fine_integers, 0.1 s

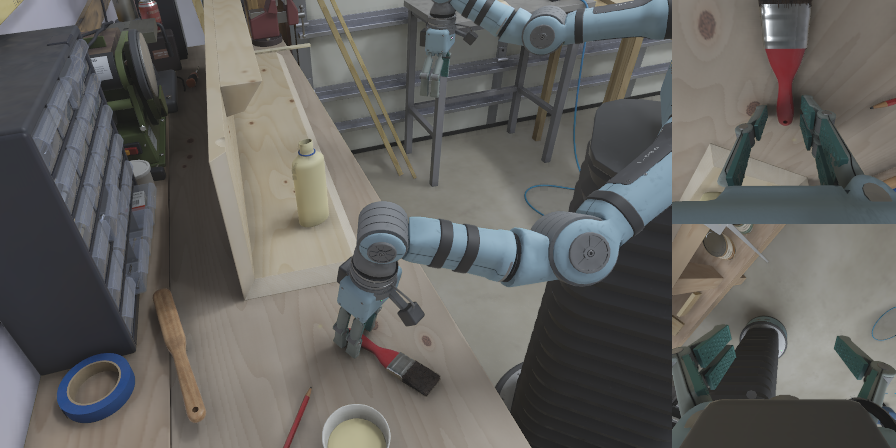R 552 -213 1127, 0 0 -100, 0 -100 0, 120. L 457 503 1023, 20 -5 -98, 26 97 0, 42. Camera 239 951 1635, 38 -69 -62, -90 -44 -6
55206,-21299,112654,-31410,4,5,11996,45698,50335,102257,3832,29109,-401,4224

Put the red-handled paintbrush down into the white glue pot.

55255,-21180,112642,-31418,2,12,11999,45720,50353,102229,3823,29103,-450,4227
